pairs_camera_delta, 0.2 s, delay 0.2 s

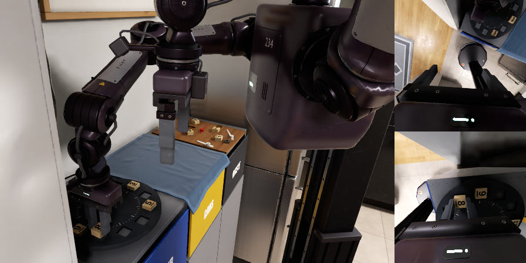R -228 220 687, -5 91 41, -90 -21 37, 27. L -35 12 491, -5 91 41, 15 -39 91, 110. Base. Camera 553, 5 -91 -40

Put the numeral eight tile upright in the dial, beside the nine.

R: position x=+0 y=+14 z=+6 rotation rx=+0.0 ry=-0.1 rz=+0.0 grip=-10 | base forward=+0 left=+0 turn_left=+0.0
